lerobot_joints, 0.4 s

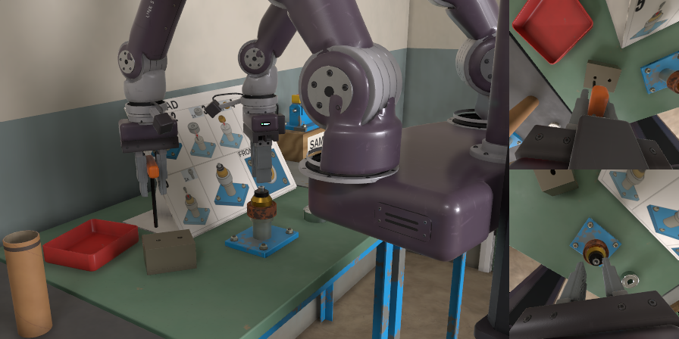R joints -38 29 21 95 0 36 157, 377 61 147, -1 -1 -100, 87 -49 -1, 30. L joints 12 26 19 103 1 32 -37, 434 270 154, 0 -1 -100, -41 -91 1, 22. Torso joints 787. Base. Camera -374 733 456, 72 -63 -29, -66 -75 -2
{"right_j1.pos": -38.2, "right_j2.pos": 29.1, "right_j3.pos": 21.4, "right_j4.pos": 94.7, "right_j5.pos": 0.1, "right_j6.pos": 35.6, "right_j7.pos": 157.5, "right_grip.pos": 32, "left_j1.pos": 12.3, "left_j2.pos": 26.3, "left_j3.pos": 18.9, "left_j4.pos": 102.7, "left_j5.pos": 0.5, "left_j6.pos": 32.1, "left_j7.pos": -37.2, "left_grip.pos": 23, "t1.pos": 786.7, "forward.pos": 0.0, "left.pos": 0.0, "turn_left.pos": 0.0}

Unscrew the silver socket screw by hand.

{"right_j1.pos": -38.1, "right_j2.pos": 28.9, "right_j3.pos": 21.4, "right_j4.pos": 94.9, "right_j5.pos": 0.1, "right_j6.pos": 35.5, "right_j7.pos": 157.3, "right_grip.pos": 32, "left_j1.pos": 12.3, "left_j2.pos": 26.2, "left_j3.pos": 18.9, "left_j4.pos": 102.7, "left_j5.pos": 0.5, "left_j6.pos": 32.1, "left_j7.pos": -37.2, "left_grip.pos": 0, "t1.pos": 786.7, "forward.pos": 0.1, "left.pos": 0.0, "turn_left.pos": 0.0}
